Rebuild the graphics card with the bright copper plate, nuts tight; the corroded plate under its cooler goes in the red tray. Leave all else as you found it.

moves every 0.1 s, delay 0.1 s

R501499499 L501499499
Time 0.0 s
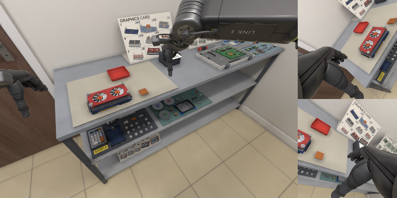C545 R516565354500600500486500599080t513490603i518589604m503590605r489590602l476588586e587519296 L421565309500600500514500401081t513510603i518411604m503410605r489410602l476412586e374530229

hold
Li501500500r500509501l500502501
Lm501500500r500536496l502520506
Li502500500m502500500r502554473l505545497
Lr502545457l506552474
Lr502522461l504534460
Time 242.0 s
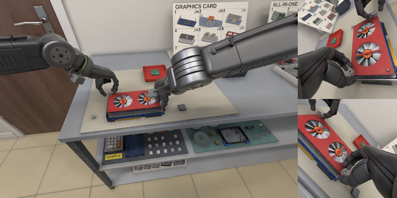C545 R510581323501600498460502592021t512522604i520556605m505556605r492534553l482533548e586508288 L462581336498600498431497428022t513478605i520443606m505443605r492467552l482467548e393526270

R502499501501429502500e537554505 L500498499502429499500l500500502
R501499502501429503500r500500502l500500501 L500498500502429500500r500500501
R501499502500429503500 L500499501503428501500r500500501
R500500501500428503500 L500499501502427502500r500500501e564474521
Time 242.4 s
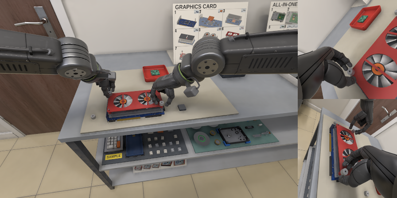C545 R510581323503600499407503536021t512522604i520556605m505556605r492534555l482533550e600525289 L463581336501600497502497400023t513478605i520443606m505443605r492467554l482467550e403513270

R499500499499426503500t500505500i500495500m500495500 L500500500502426502500t500494500i500506500m501505500e575474520
R498500498499425503500 L500499500502425502500e578480518
R498499498498435503500i500495500m500495500 L500499499502436502500i500506500m500505500
R498499498498457502500t500504500i499495500m500495500 L500499498501458502500t500495500i500506500m500505500
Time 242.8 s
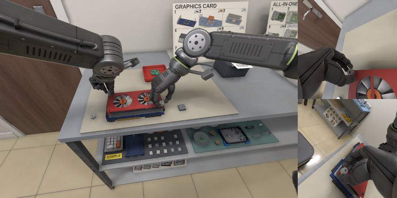C545 R510581324502600501409502458014t512526604i520552605m505552605r492534555l482533550e595536298 L462581336502600499575498433014t513474605i520448606m506447605r492467555l482467550e423504276

Rt500504500i500495500m500497500 Lt500499500i500506500m500505500
Rt500504500i500494500m500501500 Li500507500m500505500
Rt500504499i499498499m500498499 Lt501494498i499503498m500502498
Rt501509497i499497498m500496498r500500498l501500498 Lt501488496i498504497m499504497r500499498l500500498
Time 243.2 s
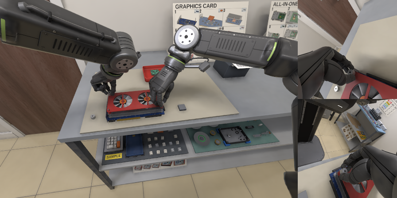C545 R510581323500600500424500435010t512527605i521548606m505551605r492534555l482533550e589539302 L463581336500600500589500455010t512474605i521452607m506451606r492467555l482467550e433504278

Rt501508497i499498498 Lt502484494i498507496m499506496r500500497l501500498
Rt501507498i499498499m500498499r500500498 Lt501488496i498507497m499505497
R499499498500502500500t501508497i499497499m500497499r500500498l500500498 L499499499500502500500m500505498r500500498l501499498
R499499498500514500500t501509497r500500498 L499498499500514500500r500500498
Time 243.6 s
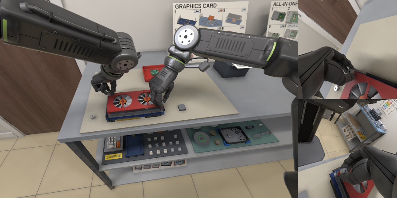C545 R510581323500600500424500435009t513528604i520549605m505550605r492534553l483533548e588539303 L463581336500600500589500455007t513471604i520451605m505451605r492467553l482467548e433504279

R499499499501530500500r500500498l500500498e519493486 L499498499500529500500r500500498l500500498e480496491
R499499499501546500500r500500498l501501498 L499498498500546500500
R499498499501558500500e529482473 L499499498500558500500t501487496m500506498r500500498l500500498
R499498499500564501500t501510497i499496498m499496498r500500498l500501498 L499499498500565499500i499508498r500500498e434519485
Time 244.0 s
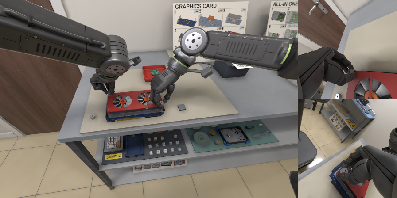C545 R510582323501600500407501464008t512528604i520549605m506550605r492534551l483533546e593537299 L463581336500600499569500428008t513471604i520451605m505451605r492467551l482467546e428503276

R499498498500567501500t501511496i499495498m499495497r500500498 L500499498500568499500i499508497l500499498e425535486
R499498498500568502500t501512496i499494498m500494497l500500498 L499498499501569499500m500506497r500499498
R499498498501568502500m500495498r500501498l500501499 L499499499501569499500
R499498498501568502500l500501499 L499499499501569499500
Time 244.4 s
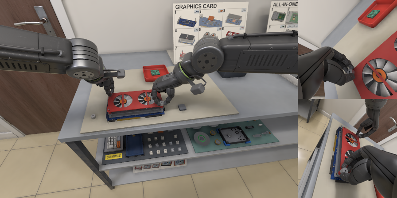C545 R510582323502600499407502538008t512529604i520549605m505549604r492534549l482534544e600528290 L463581336500600498502498400007t513471604i521452605m505450605r492466548l482466544e407510272

R499498498501569502500 L499498499502569499500
R499498499501570501500e457462508 L499498500502569498500r499499499l500499499
R499498500502570501500m500494497r499501499 L499498500501569497500
R499498500502570500500e433459510 L499499500501570497500
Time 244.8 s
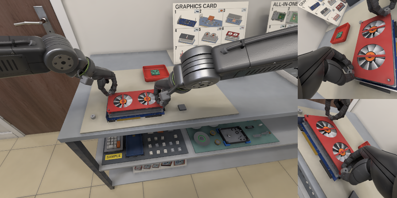C545 R510582323500600498459502591007t511530604i520549605m505550605r492535548l482535543e593516289 L463581336498600498432497427007t512471604i521452605m506450605r492465547l482465543e394524269

R499498499502569499500e420452499 L500499500500569497500
R500498499501565499500e415451489 L501499499500566497500e521528531
R500498499501559498500t502509497i499495498m500495498e420460484 L501498499500559497500t501490497i498506498m499505498r500499500
R501498499501543499500t501503499i500498499m500498499 L501498498500542497500t500496499i499503499m500502499
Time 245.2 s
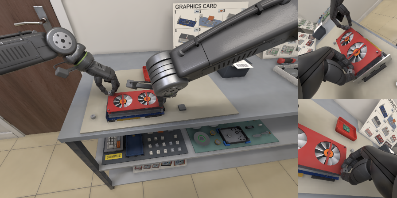C545 R510582323499600499532502595007t511529604i520549605m505550605r491536547l482535543e571502289 L462581336498600500400498493007t513471604i521452605m506450605r491465547l482465543e395537277

Rt500499500i500501500m500501500e467488492 Lt500501500i500499500m500499500r500501500
Rt500499500i500502500m500501500 Lt500501500r500501500
R501498499501500499500t500499500i500502500m500502500 L501499499500500500500t500502500i500498500m500498500
R500499499500480499500t500498500i500502500m500502500 L501499499500480501500t500502500i500498500m500498500e491493491
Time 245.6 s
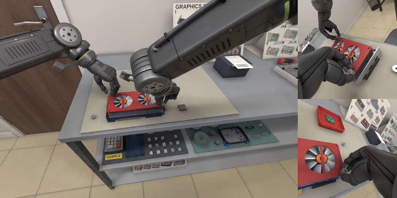C545 R510581323499600500557500582011t511527604i521551605m505552605r491536547l482535543e557495286 L463581336500600500402500521011t513473605i521450606m505449605r491465547l482465543e400540282

R500499499500457500500t500496500i500504500m500504500e543510502 L501499499500458501500t500505500i500494500m500495500r500500501l500500501
R500499498500439500500e571528508 L501498499500440501500i500494500l501502502
R501498498500431501500t501498500i500504500r500499502l500500501e585542509 L501497499501431500500i499495500r500501505l501502503
R502498498501428501500t501498500r500499503l500499503e586554507 L502497499501428499500r500501504l500501503
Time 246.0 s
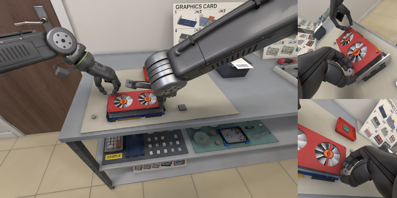C545 R510581323500600499515501599018t511524604i521554605m505555605r491536547l482535543e568497286 L463581336498600499403498475020t513477605i521445605m505444605r491465548l482466544e395536277

R502498499501428501500i499502500m500501500r501497504 L502497498501428498500
R502499500501428501500r500499505l501498505 L501497497501429498500r500500504l500500501e520447485
R501498500502429502500l500500503e548553500 L501498497502430498500l500500501e524464498
R501498501502428502500e536564510 L500498499502429499500
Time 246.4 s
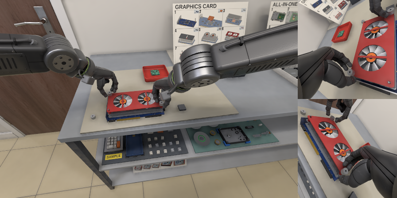C545 R510581323502600498439503579021t512523604i520557605m505556605r492533552l482533547e592513288 L463581336499600497450497413022t513478605i520443606m505444605r492466553l482467547e396520269

R501499502501427502500r500500502l500500501 L500498501503427500500r500500502l500500501
R502500502500426502500 L500498502503425501500l501500501
R501500501499425503500r500500502l501499502 L500499501503425502500t500498500i500502500m500501500l501501503e567474523
R499500499499425503500t501504500i500496500m500496500 L500499500502425502500t500494500i500506500m500505500e579472519
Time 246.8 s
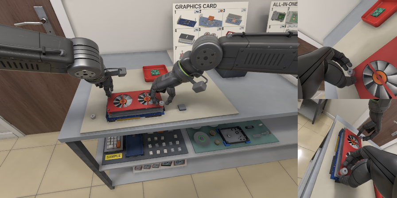C545 R510581323504600500401504511021t512523604i520557605m505557605r491534555l482533549e600530292 L463581336501600498528497404022t513478605i520443606m505444605r492466556l482467548e407511272

R498499498498425503500 L500499499501426502500e582478516
R498499498498441503500i500496500m500496500 L500499498501442502500t500495500i500506500m500505500e567486511
R498499498498464503500t500503500i500496500m500495500 L501498498501464502500t500495500i500506500m500505500
Ri500496500 Lt500500499i500506500m500505500e524495502
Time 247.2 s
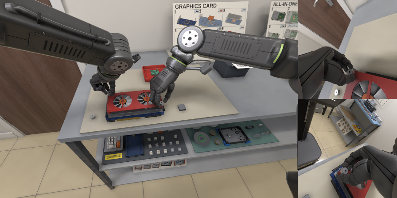C545 R510581323501600500420501441014t513526604i520553605m505553605r491534556l482533550e591538301 L462581336501600499586498449012t512473605i520449606m505449605r492466556l482468550e430503277

Rt500503500i500496500m500495500 L500498499501495501500t500498499i500502499m500501499
Rt500498500i500496500m500501500 Lt501492498i499504498m500503498r500500499l500499499
R500499499500501500500i500495500 L500500499500501500500t502487496i498506497m499505497r500500497l500500498
R500499499500512500500t500502499i500499499m500498499 L500499498500512500500t502485495i498507497m499507497l501500498
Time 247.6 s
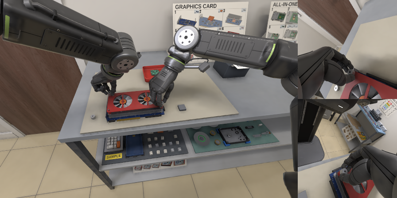C545 R510582323500600500425500434011t513526604i520549606m505550605r491534556l482533550e589540303 L463581336500600500590500456009t512472604i520451606m506450605r492466555l482467550e436502278

R500499499500527499500t501508498i499498498m500495498r500500499l500500499 L499499499500527500500l501500498e476501494
R500499499501544499500t501509498i499498498m500494498r500500497l500500498 L499499499500544500500t502487496i499508497r500500498l501500498
R500499499500556500500t501509498i499496499m500494498l501500498e530486474 L499499498500556500500r500500498e444510488
R499499499500564501500t501509498i499495499l501500498 L499499498500564500500t501487496r500500498l500500498e430522488
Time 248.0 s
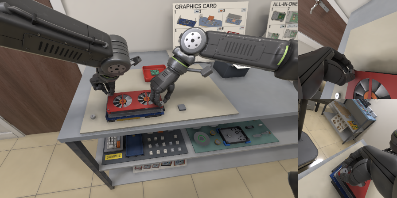C545 R510581323501600500408501461009t513528604i520549605m505550605r491534554l482533549e593539300 L463581336500600499572499430007t513471604i520451605m505451605r492467552l483467547e430502276

R499498499500567501500t501510497i499494498m499492497r500500498l501500498 L500499499501567499500
R499498498501568502500t501511497i499493498r500500498 L500499499501569499500r500500498l500500498e427541486
R500498498501568502500r500500498l500500498 L500499499501569499500
R500498498501568502500r500500498l500500498 L499499499501569499500
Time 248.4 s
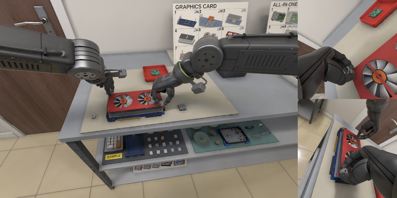C545 R510582324502600500406502534007t513528604i520548605m505549605r492534552l483533547e601530291 L463581336500600498505498400007t513470604i521451605m505450605r492467550l482467545e409509272

R499498498501569502500t501511496r500500498 L499498499501569499500m500507497r500499498l500499499
R500499499501569501500m500492496r500500498l500501498 L499498500502569498500
R500499499502570501500e450464513 L499499500502569498500
R499499499502570501500e434453508 L499499500502569498500
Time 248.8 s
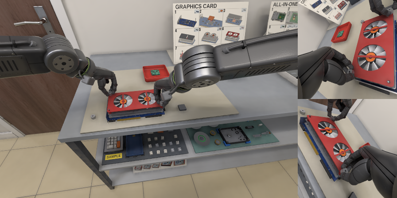C545 R510581323501600498456502590007t512529604i520548605m505550605r492533549l482533544e595519290 L463581336498600498434497425007t513470604i521452605m504450605r492466548l482466544e394523269

R500499499502569500500r500501499l500501499e417440495 L500499500501569498500r500499499l500499499
R500499499501566499500e412442486 L501499499500567497500e520530531
R501499499501562498500t501509497i498495498m500492497e416453482 L501499499500562497500t500488496i498507498m500505498
R501498499501547498500t501504499i499498499m500496499e436470484 L501499499500546498500t500495498i499503499m500503499
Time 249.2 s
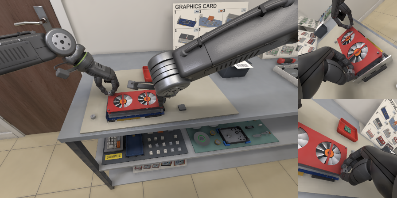C545 R510582323499600499529501596007t512529604i520548605m505550605r492534548l482534543e573503290 L462581336499600500401498490007t513471604i521452605m504451605r492465548l482465543e394537276

Rt500501500i500501500m500501500r500499501l500499501 L501499499500527499500t500501500i500500499m500500499r500501501l500501501
Rt500499500 Li500499500m500499500
R501499498500503500500t500499500i500502500m500502500 L501499498500503500500t500502500i500499500m500498500
R501499499500485500500t500498500i500502500m500502500 L501499498500485500500t500502500i500498500m500498500
